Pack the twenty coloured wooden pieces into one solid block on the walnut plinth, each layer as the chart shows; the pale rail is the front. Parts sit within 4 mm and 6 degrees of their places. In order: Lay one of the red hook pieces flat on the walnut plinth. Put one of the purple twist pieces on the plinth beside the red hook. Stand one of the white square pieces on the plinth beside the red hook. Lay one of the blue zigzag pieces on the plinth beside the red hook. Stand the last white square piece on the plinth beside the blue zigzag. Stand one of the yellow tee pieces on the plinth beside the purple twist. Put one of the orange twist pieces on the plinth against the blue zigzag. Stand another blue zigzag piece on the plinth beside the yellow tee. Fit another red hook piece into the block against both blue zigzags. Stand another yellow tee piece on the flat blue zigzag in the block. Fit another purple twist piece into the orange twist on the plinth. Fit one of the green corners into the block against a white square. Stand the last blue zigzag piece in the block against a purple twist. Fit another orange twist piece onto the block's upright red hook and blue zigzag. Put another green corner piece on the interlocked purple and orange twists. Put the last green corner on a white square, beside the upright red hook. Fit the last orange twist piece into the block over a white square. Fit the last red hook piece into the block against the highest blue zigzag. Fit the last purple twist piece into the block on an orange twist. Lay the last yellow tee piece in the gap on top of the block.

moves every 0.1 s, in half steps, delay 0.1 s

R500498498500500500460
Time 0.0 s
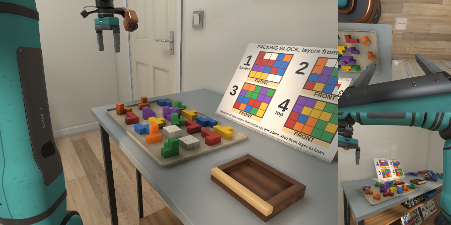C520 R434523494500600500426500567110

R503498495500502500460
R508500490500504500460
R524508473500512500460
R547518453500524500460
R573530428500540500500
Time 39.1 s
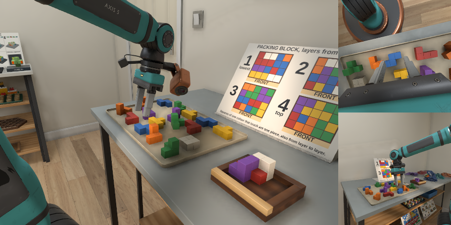C520 R477563416478597486445500584049

R495506497
R493518495
R488542492
R486560490
R486560490
R488546492
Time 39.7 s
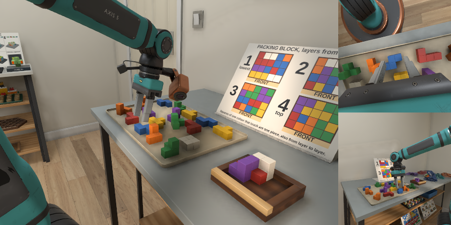C520 R476569415478597486445500584049

hold
R495508497
hold
hold
R500498498500500500460
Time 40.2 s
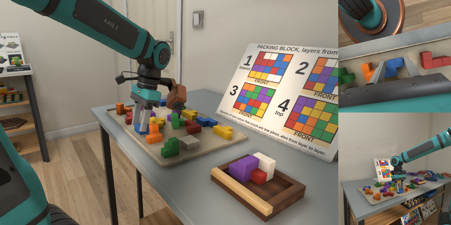C520 R474575414478597486445500584049

R500498498500500500460
R500498498500500500460
R498498498500500500490
R498498498500500500490
R498498498500500500490
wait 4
R500492500
R500480500
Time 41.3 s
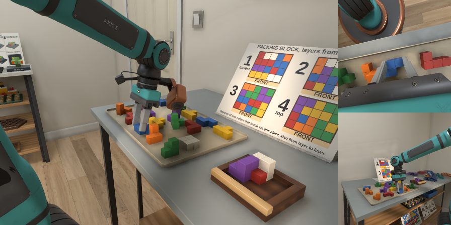C520 R474575414478597486445500584042

R500452500
R500422498
R505402493500496500500
R512402486500492500500
R533426466500478500500
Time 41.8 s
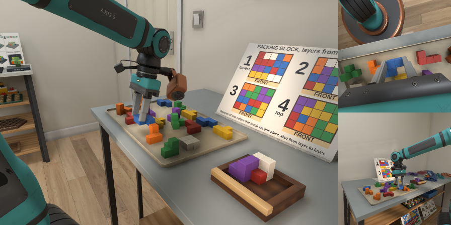C520 R474565414479597486445500584042

R557454441500466500500
R584482414500450500500
R603496394498440500500
R617504382498432498500
R622508377498428498500
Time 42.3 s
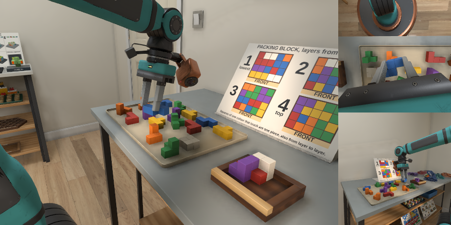C520 R487555401482597482426499567042

R624508375500428498500
R624508375498426498500
R626506374497428496500
R626506376497426496500
R626506376499428496500
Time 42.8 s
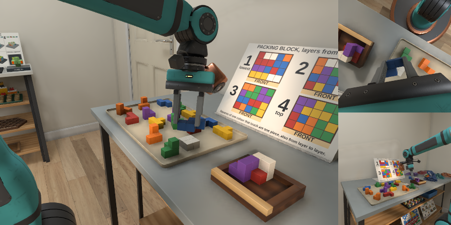C520 R512557376493597476402498521042

R624508377500426498500
R625508379498428498500
R621508381497428496500
R608506396497438496500
R588504411497448496500
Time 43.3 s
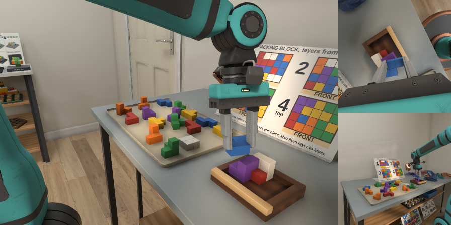C520 R539558351507597476405499470042

R561502441498464498500
R537500465498478498500
R516500485
hold
hold
